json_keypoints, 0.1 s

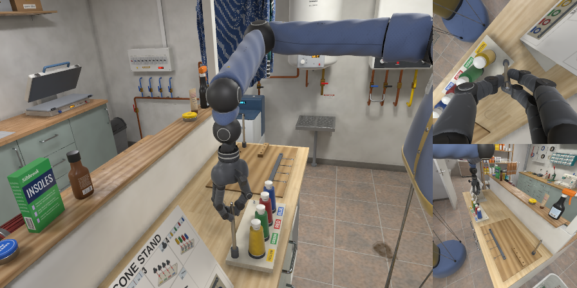R 629 73 1054, -1 0 -100, 74 67 -1, 0, tips 0 -11 176, 15 14 178, -15 3 175. Base. Camera 376 784 1600, 35 -85 -39, -94 -35 -7
{"arm": {"points": [630.1, 73.3, 1173.8, 622.0, 66.1, 1053.9, 636.8, 79.6, 1053.8], "thumb": [0.0, -11.0, 175.8], "index": [15.2, 14.0, 178.2], "middle": [-15.2, 2.7, 174.9]}, "base": [0.0, 0.0, 0.000]}

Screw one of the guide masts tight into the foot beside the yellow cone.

{"arm": {"points": [627.1, 73.8, 1174.0, 616.8, 70.0, 1054.1, 635.5, 77.5, 1053.9], "thumb": [0.0, -1.5, 171.5], "index": [15.2, 5.6, 174.5], "middle": [-15.2, 1.5, 174.3]}}
